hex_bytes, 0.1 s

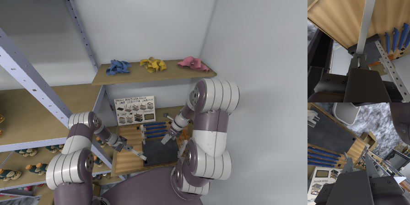R 71 605 302, -45 87 -18, -45 -39 -80, 38. L -196 809 330, 50 87 0, 45 -26 85, 10. Base. Camera 983, 0 69 72, 100 0 0

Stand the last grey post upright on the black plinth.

7B984483A7BD7A09D897971E7E280078B754679FF5800800800
